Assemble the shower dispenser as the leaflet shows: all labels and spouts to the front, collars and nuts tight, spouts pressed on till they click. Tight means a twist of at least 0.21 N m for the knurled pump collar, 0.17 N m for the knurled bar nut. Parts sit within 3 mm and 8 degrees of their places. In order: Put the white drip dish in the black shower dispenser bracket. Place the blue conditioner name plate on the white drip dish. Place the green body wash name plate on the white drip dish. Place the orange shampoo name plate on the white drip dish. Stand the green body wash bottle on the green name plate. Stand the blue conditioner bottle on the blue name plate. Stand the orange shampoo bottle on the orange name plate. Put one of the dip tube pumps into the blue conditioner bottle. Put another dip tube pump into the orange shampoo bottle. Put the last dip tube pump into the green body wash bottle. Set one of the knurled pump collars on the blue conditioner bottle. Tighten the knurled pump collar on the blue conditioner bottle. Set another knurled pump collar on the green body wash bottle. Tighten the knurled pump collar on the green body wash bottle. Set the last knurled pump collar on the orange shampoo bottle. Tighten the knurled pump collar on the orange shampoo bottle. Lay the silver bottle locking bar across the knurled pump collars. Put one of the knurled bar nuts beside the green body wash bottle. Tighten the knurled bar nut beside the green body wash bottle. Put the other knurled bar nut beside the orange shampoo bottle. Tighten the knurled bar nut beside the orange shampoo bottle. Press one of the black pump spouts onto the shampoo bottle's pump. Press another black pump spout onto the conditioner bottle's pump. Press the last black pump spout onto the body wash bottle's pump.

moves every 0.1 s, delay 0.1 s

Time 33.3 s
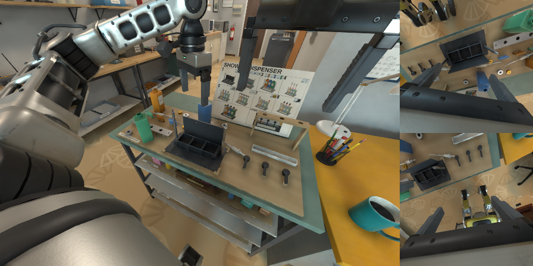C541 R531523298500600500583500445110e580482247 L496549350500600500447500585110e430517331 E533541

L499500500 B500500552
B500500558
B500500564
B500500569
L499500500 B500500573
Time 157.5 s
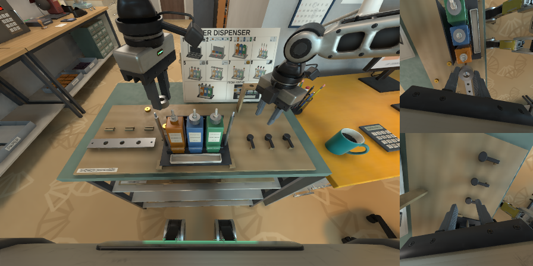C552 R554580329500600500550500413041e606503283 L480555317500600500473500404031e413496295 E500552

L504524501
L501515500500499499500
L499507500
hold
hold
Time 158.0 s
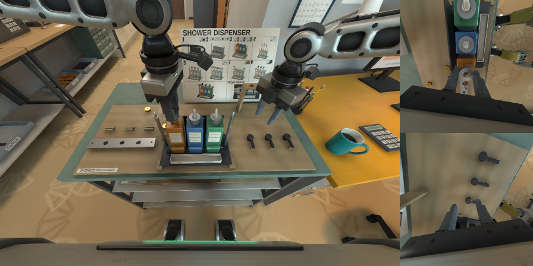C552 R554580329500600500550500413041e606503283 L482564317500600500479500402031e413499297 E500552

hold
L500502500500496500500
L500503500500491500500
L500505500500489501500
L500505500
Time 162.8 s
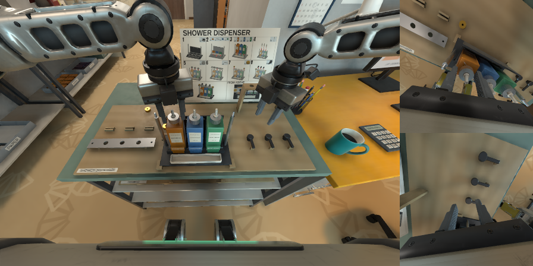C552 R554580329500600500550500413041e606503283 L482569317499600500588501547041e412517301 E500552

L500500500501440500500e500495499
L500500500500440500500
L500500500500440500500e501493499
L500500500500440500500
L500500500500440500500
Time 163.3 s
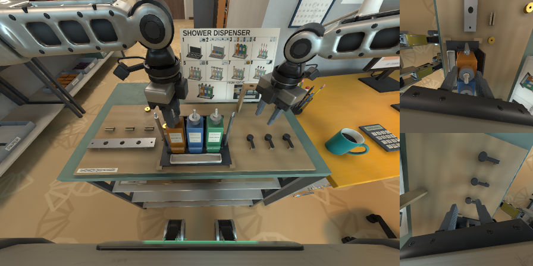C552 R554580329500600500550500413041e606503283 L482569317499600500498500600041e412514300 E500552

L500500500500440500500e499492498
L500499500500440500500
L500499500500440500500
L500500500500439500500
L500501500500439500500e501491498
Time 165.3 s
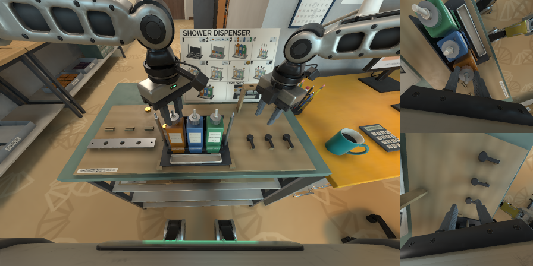C552 R554580329500600500550500413041e606503283 L482569317499600500419500441030e413507299 E500552

L500500500499560500500e500507502
L500500500499560500500
L500500499500560500500
L500500499500560500500e499506501
L500500500499561500500
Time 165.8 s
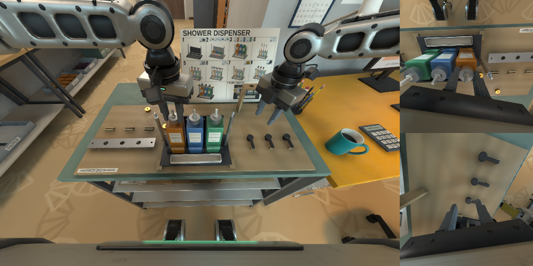C552 R554580329500600500550500413041e606503283 L482569317500600500406499535030e412511300 E500552

L500500500499561500500
L500500500499560500500e499506501
L500500499500560500500
L500500499500560500500
L500500500500560500500e500505501
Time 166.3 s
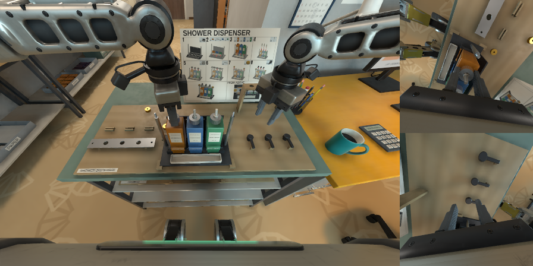C552 R554580329500600500550500413041e606503283 L482569317500600501500499600030e412515301 E500552

L500501500499560500500
L500500500499560500500
L500500500500560500500e502504501
L500500499500560500500
L500500499500561500500
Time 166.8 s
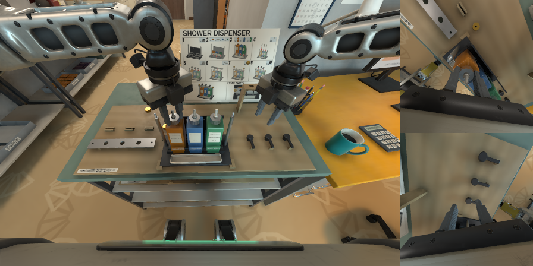C552 R554580329500600500550500413041e606503283 L482569318500600500589500545030e412518301 E500552

L500500500499561500500e501503501
L500500500499560500500
L500500500500560500500
L500501500500560500500
L500500500500556500500e500501500
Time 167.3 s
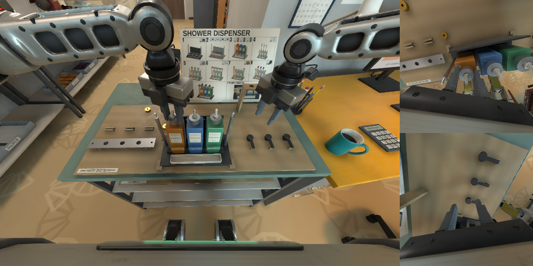C552 R554580329500600500550500413041e606503283 L482570317500600500581500441030e412521301 E500552

L500500500500536500500
L500500500500510500511
L500500500500478500500
L500500500500454500500
L500500500500443500500
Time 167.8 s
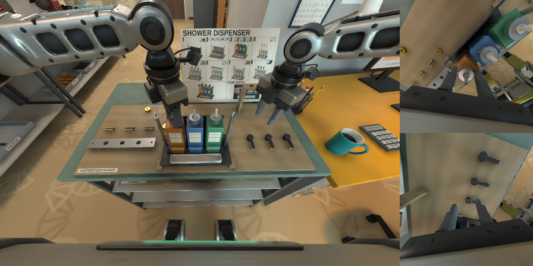C552 R554580329500600500550500413041e606503283 L482569317500600500567500426041e412520301 E500552

L500500500500442500500e499495499
L500500500500441500500
L500500500500441500500
L500500500500441501500e499493499
L500500500500441501500
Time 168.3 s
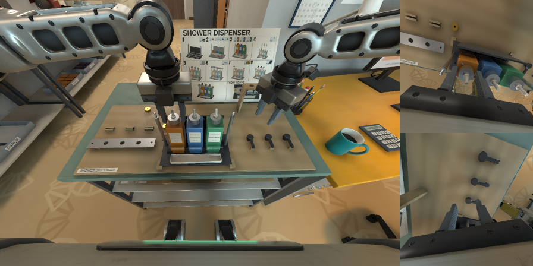C552 R554580329500600500550500413041e606503283 L482569317500600500597500524041e412518301 E500552

L500500500501441500500
L500500500501442500500
L500500500500442500500e500494499
L500500500500441500500
L500500500500441500500
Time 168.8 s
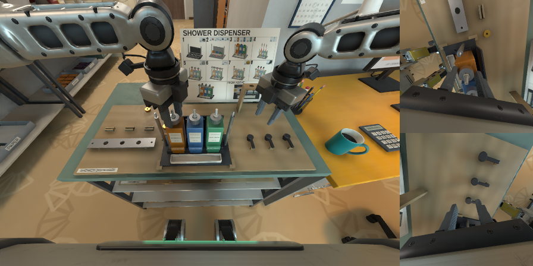C552 R554580329500600500550500413041e606503283 L482569317500600500525500597041e412515301 E500552

L500500500500441500500e500494499
L500500500500441500500
L500499500500441500500
L500500500500441500500e502493499
L500500500500441500500
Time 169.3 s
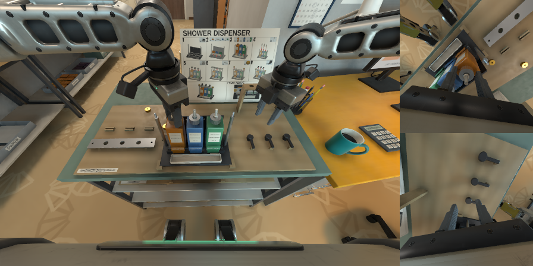C552 R554580329500600500550500413041e606503283 L482569317500600500426500568041e412512300 E500552

L500500500500442500500
L500500500500442500500e500492498
L500500500500441500500
L500500500500445500500
L500500500501465500500
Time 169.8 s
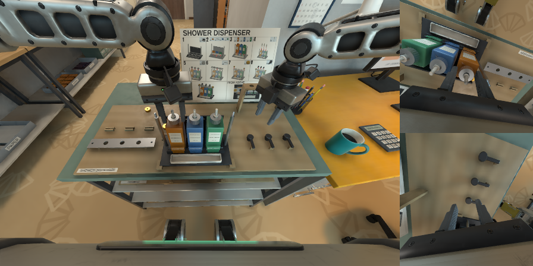C552 R554580329500600500550500413041e606503283 L482569317500600500402500478041e412509299 E500552

hold
L500500500500498500500
hold
L500500500500504500478
L500500500500525500500
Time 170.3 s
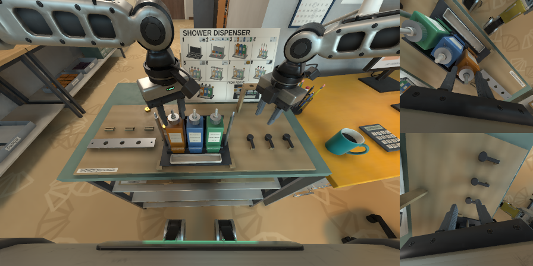C552 R554580329500600500550500413041e606503283 L482569318500600500414500449041e412508299 E500552

L500500500500546500500e500504501
L500500500500557500500
L500500500500559500500
L500500500499560500500e499505501
L500500500499559500500
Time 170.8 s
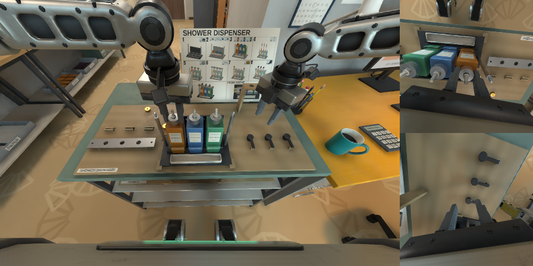C552 R554580329500600500550500413041e606503283 L482569317500600500406500534030e412511300 E500552

L500500500500559500500
L500500499500560500500
L500500500500560500500e500504501
L500500500500559500500
L500500500500559500500
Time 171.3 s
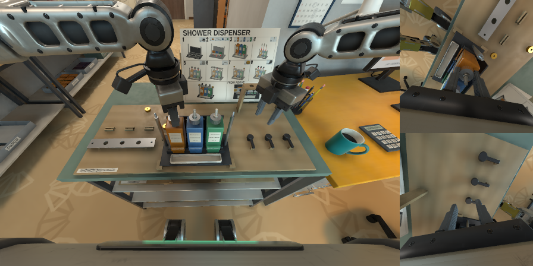C552 R554580329500600500550500413041e606503283 L482570317500600500486500599030e412515300 E500552

L500500500500557500500
L500500500500490500500e501498500
hold
hold
hold
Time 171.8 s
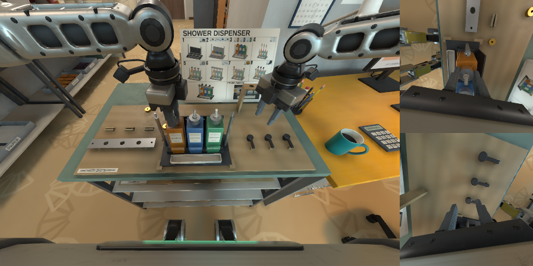C552 R554580329500600500550500413041e606503283 L482570318500600500509500600031e412515301 E500552

hold
L500500500500524500500
L500500500500549500500
L500500500500559500500
L500501500500557500500e499502500
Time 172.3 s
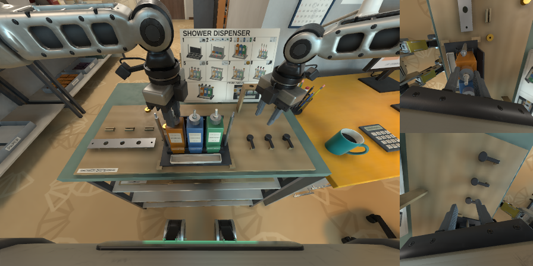C552 R554580329500600500550500413041e606503283 L482570318500600500551500586031e412518301 E500552

L500501500500544500500
L500500500500486500500
hold
hold
hold
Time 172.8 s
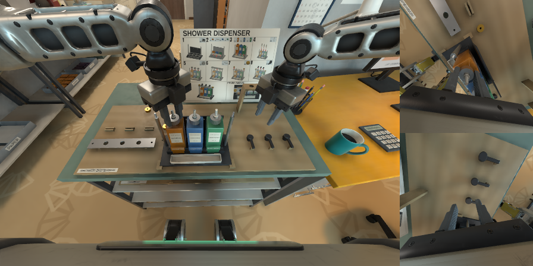C552 R554580329500600500550500413041e606503283 L482570318500600500565500576031e411517301 E500552

hold
L500500500500522500500
L500500500500544500500
L500500500500554500500
L500500500500552500500
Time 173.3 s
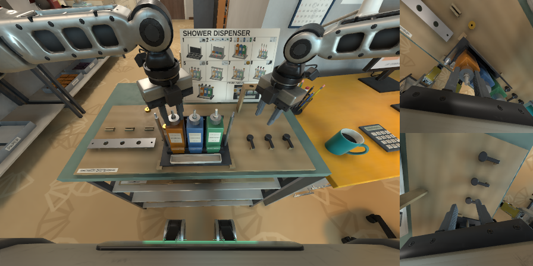C552 R554580329500600500550500413041e606503283 L482570318500600500594500535031e411519301 E500552

L500500500500541500500
L500500500500527500500
L500500500500520500500
L500500500500519500500e501497500
L500500499500519500500
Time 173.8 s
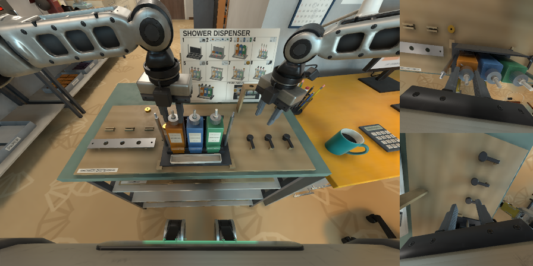C552 R554580329500600500550500413041e606503283 L482570318500600500599500483031e412520301 E500552

L500500500500494500500
hold
hold
hold
hold
L500500500500524500500
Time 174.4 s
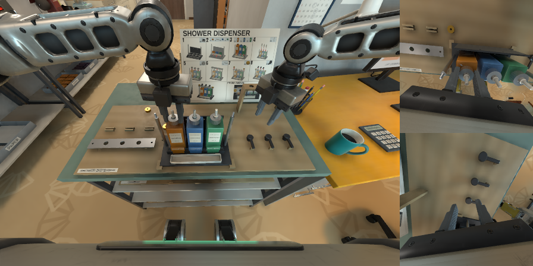C552 R554580329500600500550500413041e606503283 L482570318500600500599500488031e412520301 E500552

L500500500500544500500
L500500500500535500500
L500500500500514500510
hold
hold
